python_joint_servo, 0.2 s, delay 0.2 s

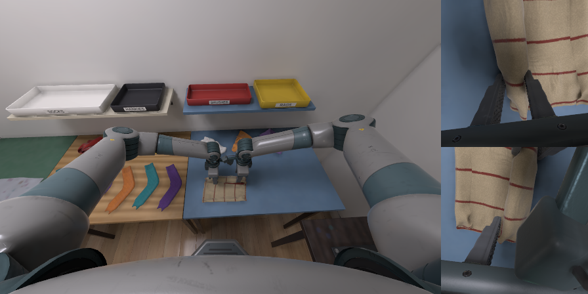R joints 73 27 -111 105 63 -65 -3, 506 -97 71, 3 3 -100, 100 0 3, 45. L joints 65 17 -107 90 67 -66 -10, 514 29 17, -4 -3 -100, -100 1 4, 32. Torso joints 868. Base. Head 0 52. Camera 132 0 806, 62 0 -79, 0 -100 0
right.servo_j([1.268, 0.474, -1.943, 1.841, 1.104, -1.140, -0.053])
right.gripper.move(0.045)
left.servo_j([1.140, 0.296, -1.868, 1.569, 1.169, -1.153, -0.169])
left.gripper.move(0.032)
torso.move(0.868)
base.move(0.000, 0.000, 0.000)
head.move(-0.001, 0.902)

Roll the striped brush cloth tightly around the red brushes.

right.servo_j([1.244, 0.488, -1.958, 1.945, 0.973, -1.176, 0.069])
right.gripper.move(0.020)
left.gripper.move(0.030)
head.move(-0.001, 0.901)
